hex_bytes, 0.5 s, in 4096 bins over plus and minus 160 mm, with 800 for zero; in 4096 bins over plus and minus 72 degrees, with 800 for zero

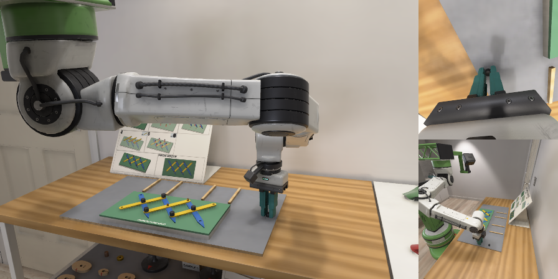R 152 438 855, 0 100 0, -85 0 52, 13. Base. Camera 461, -1 25 97, 100 4 0

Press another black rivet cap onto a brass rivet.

82D8B65F4800800800FFD800800800
